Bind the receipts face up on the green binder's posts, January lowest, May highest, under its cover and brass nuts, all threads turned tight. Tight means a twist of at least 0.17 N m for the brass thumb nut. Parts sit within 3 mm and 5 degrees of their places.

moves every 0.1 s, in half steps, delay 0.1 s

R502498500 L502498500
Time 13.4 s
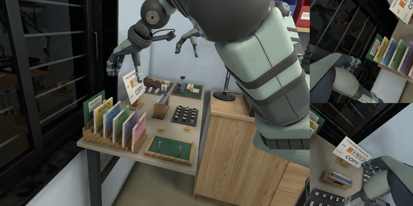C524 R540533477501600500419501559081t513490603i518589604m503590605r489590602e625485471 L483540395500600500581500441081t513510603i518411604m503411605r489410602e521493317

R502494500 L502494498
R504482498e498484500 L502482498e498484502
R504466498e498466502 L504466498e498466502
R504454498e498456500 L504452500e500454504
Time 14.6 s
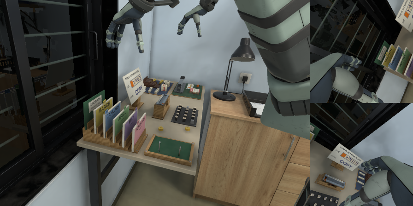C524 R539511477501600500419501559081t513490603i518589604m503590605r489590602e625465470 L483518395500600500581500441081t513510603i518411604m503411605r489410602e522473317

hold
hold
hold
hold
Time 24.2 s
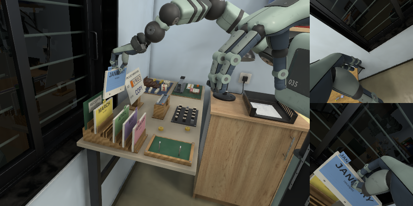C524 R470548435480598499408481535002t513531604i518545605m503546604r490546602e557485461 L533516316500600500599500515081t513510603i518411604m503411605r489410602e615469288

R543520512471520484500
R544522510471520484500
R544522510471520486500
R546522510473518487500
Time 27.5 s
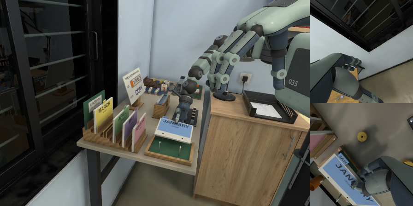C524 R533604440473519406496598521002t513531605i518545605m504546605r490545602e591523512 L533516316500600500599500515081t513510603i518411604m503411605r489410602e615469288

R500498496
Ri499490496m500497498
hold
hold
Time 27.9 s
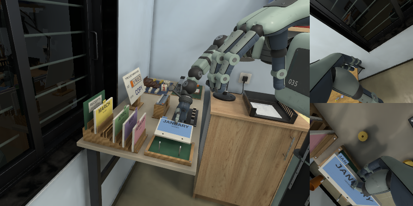C524 R533604440473519406495598521002t513531605i518545605m504546605r490545602e590523511 L533516316500600500599500515081t513510603i518411604m503411605r489410602e615469288

R502496492494500500500
R501496484488502497500
R499498478482504497500
R497498474482504497500
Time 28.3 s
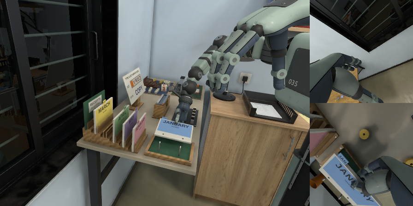C524 R533604438472515405496599517002t513531605i518545605m504546605r490545602e589524511 L533516316500600500599500515081t513510603i518411604m503411605r489410602e615469288

R496500468488502497500
R492500464
R494502466
R495502472
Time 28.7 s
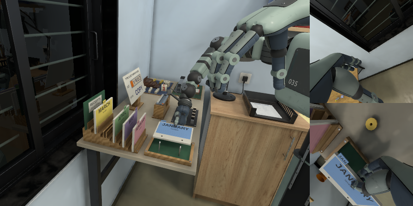C524 R531604432471507405499600508002t513531605i518545605m504546605r490545602e585525509 L533516316500600500599500515081t513510603i518411604m503411605r489410602e615469288

R499500484
hold
hold
hold
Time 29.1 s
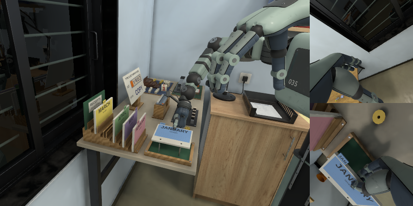C524 R530604428471507405499600508002t513531605i518545605m504546605r490545602e582526507 L533516316500600500599500515081t513510603i518411604m503411605r489410602e615469288

hold
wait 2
R502498502
hold
R502498500
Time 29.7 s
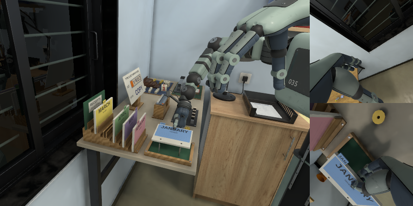C524 R530604428471507405499600508002t513531605i518545605m504546605r490545602e582526507 L533516316500600500599500515081t513510603i518411604m503411605r489410602e615469288

hold
R500498498500500502500
R500500498498500504500
R502502498
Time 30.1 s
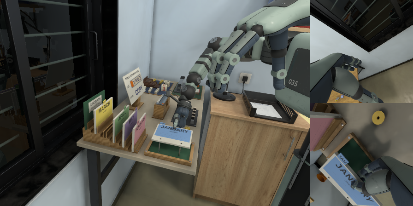C524 R530604428471507405498600508002t513531605i518545605m504546605r490545602e582526507 L533516316500600500599500515081t513510603i518411604m503411605r489410602e615469288

R504506498500502502500
R502506498
R502506498
R502506500e498506498
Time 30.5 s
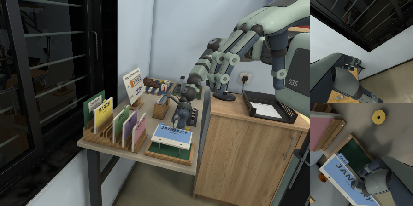C524 R530605428470506405497600507002t513531605i518545605m504546605r490545602e582527507 L533516316500600500599500515081t513510603i518411604m503411605r489410602e615469288

R502506500e498506498
R502504500506500498500e496500498
R502500498514500497500e492496496
R502498498518500495500
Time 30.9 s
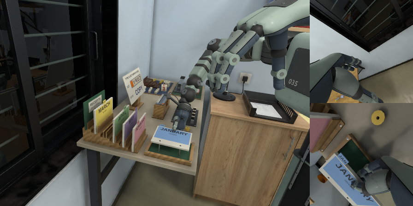C524 R530607428470508405497600509002t513531605i518545605m504546605r490545602e582528506 L533516316500600500599500515081t513510603i518411604m503411605r489410602e615469288

R502500498520500495500
R500500498518500495500
R502500498516500495500
R502500500512500497500
